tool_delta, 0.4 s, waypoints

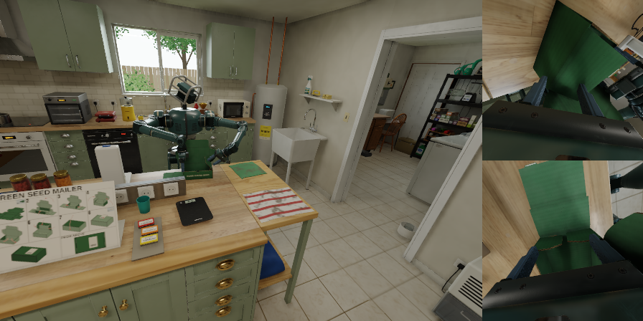R -390 691 1336, -1 100 -1, -26 0 97, 99. L -187 675 1419, -78 62 7, -59 -69 -43, 59. Base. Camera 770, 3 42 91, 100 -6 0

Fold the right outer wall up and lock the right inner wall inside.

R500502513499500500501 L510503522527500500497 B500500500
